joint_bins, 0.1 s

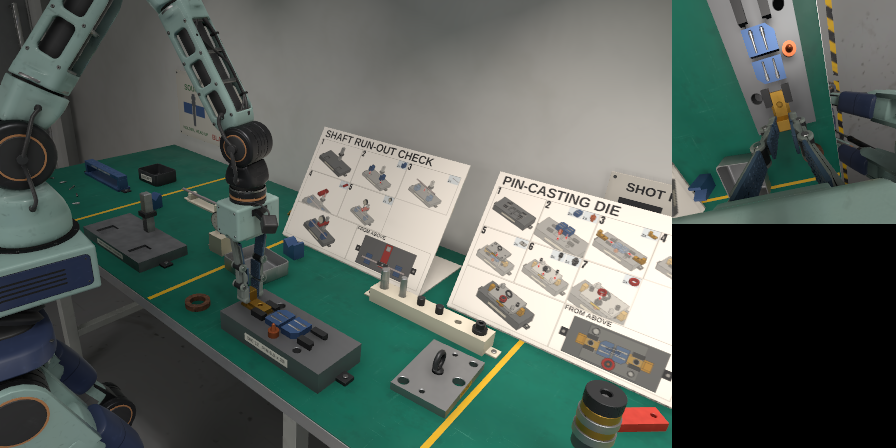R joints 0 30 -38 130 37 31 16, 332 -198 75, 0 0 -100, -99 -12 0, 19. Torso joints 370. Base. Camera -123 -914 601, 62 66 -42, 75 -67 5

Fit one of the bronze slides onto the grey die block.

131 130 129 126 128 129 126 16 128 128 128 128
